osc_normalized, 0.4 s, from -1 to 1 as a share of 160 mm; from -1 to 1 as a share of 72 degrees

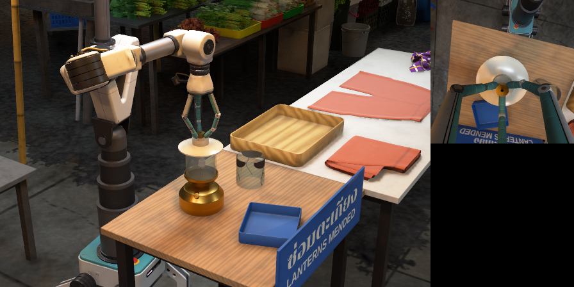R 450 -162 262, 0 0 -100, 44 90 0, 22, tips 0 -17 199, 15 9 199, -15 9 199. Base. Camera 1297 -1847 1092, -39 82 -42, 90 43 0

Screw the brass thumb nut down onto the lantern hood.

[0.001, 0.001, -0.006, -0.001, 0.003, -0.665, 0.91, 0.000, 0.000, 0.000, 0.000, 0.000, 0.000, 0.000, 0.000, 0.000, 0.000, 0.000, 0.000]
